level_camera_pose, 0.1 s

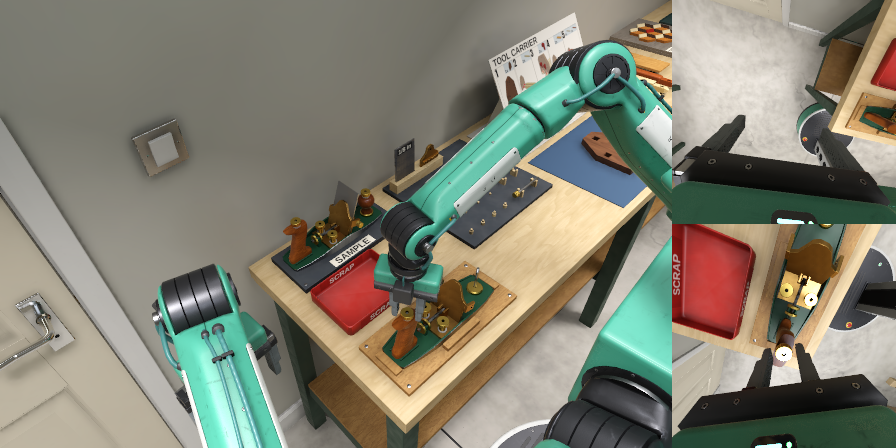R 69 754 553, 0 100 0, 94 0 -35, 33. L -188 634 337, 0 100 0, 72 0 70, 110. Base. Camera 894, -6 69 73, 100 9 0
R517688388500600500594500465033 L453658334500600500572500570110 B500500500

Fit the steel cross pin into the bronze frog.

R517688388500600500594500465039
